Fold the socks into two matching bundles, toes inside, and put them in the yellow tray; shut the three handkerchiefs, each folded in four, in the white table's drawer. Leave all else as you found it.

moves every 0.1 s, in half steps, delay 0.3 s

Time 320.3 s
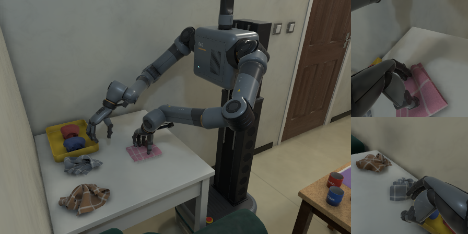C527 R418649491505599492417500445042t517518624i526576625m506576624r485576621e465608595 L465670506493600496551500414057t517490624i527416625m506416625r484417621e551596443

L497502573
L499502574
L500504573i500499500
L498504572
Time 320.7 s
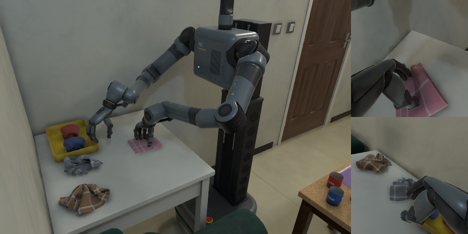C527 R418649491506599492417500445042t517518624i526576625m506576624r485576621e465608595 L464670520493600496551500414057t517490624i527416625m506416625r484417621e548601447

L498502572
L497502573
L497502573
L498502564
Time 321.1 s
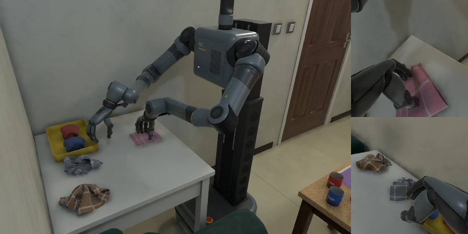C527 R418649491505599492417500445042t517518624i526576625m506576624r485576621e465608595 L464670538493600496551500414057t517490624i527417625m506416625r484417621e541607458

L498502548
L500502531i500498499
hold
hold
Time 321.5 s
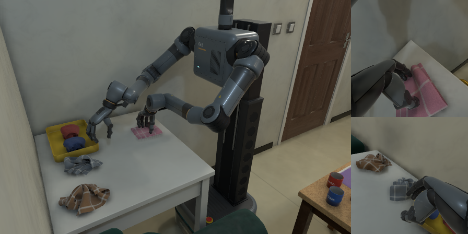C527 R418649491506599492417500445042t517518624i526576625m506576624r485576621e465608595 L463670552493600496551500414057t517490624i527417625m506416625r484417621e537611467

Li500499500
hold
L500490500t500495500i499506500m500505500r500505500
L500472500
L501456494501496498500t500499500i500501500m500501500r500505500
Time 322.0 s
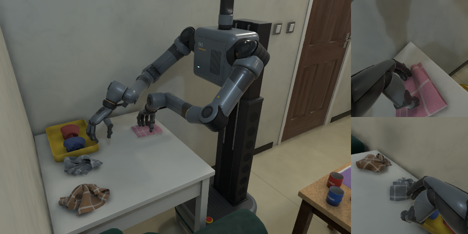C527 R418649491506599492417500445042t517518624i526576625m506576624r485576621e465608595 L463670553493600496551500414058t517490624i527416624m506416625r484417621e536611468

L504446486506488494500t501485498i499507500m500504499r500505500
L503448472511482490500t500499500i500501501m500501500r500500499
L505458454513478487500t500491499i500506500m500504499r500504500
L504470437513474487500t499505500i500498500m500500501r500498500
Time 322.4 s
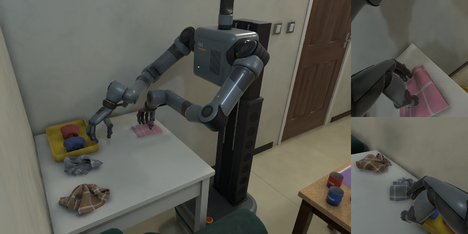C527 R418649491506599491417500445042t517518624i526576625m506576624r485576621e465608595 L464663552494600497553500415050t517487624i527420624m506420625r485422621e537610465

L503476422513474487500t500504501i500499500
L504478413514474485500t500505501
L505482412514474485500
L505484412513476487500
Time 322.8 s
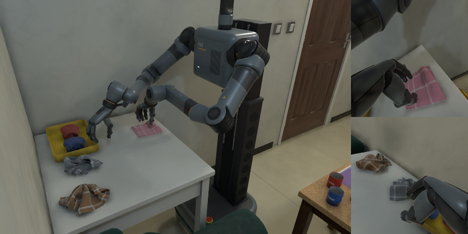C527 R418649491506599491417500445042t517518624i526576625m506576624r485576621e465608595 L465655543502600505565502424040t517480623i526424625m506423624r485424621e542609459

L505484412513476487500
L504482413515474488500
L504482418516474489500
L506482422518474490500
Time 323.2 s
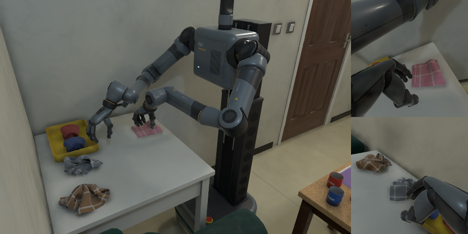C527 R418649491506599491417500445042t517518624i526576625m506576624r485576621e465608595 L466650522511598518580502441046t517485624i526422625m506422625r485422621e555605448

L507480424519476493500
L507482427520476494500
L506482429520474494500
L506482429520474494500
